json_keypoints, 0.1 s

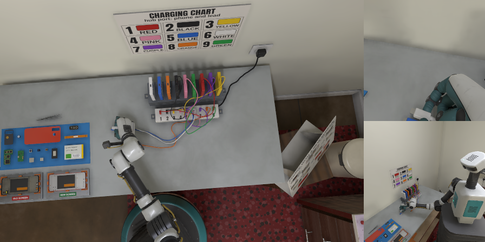R 623 -210 850, 31 42 -85, 82 -57 3, 0, tips 18 36 105, 19 58 107, 7 45 63, -11 43 56, -22 42 51. Base. Camera 300 -368 2091, 14 -9 -99, -56 -83 -1
{"arm": {"points": [585.5, -259.6, 952.7, 614.8, -204.0, 849.9, 631.5, -215.5, 850.5], "thumb": [17.8, 35.9, 105.4], "index": [18.6, 57.5, 107.2], "middle": [6.7, 44.8, 63.0], "ring": [-10.6, 43.2, 55.6], "little": [-22.1, 41.6, 50.8]}, "base": [0.0, 0.0, 0.000]}

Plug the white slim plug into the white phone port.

{"arm": {"points": [585.1, -259.9, 959.1, 614.5, -204.3, 856.4, 631.1, -215.7, 856.9], "thumb": [19.3, 46.8, 99.5], "index": [20.3, 47.2, 101.9], "middle": [6.8, 44.8, 62.9], "ring": [-10.8, 43.6, 55.3], "little": [-21.5, 41.3, 51.3]}, "base": [0.2, 0.0, 0.000]}
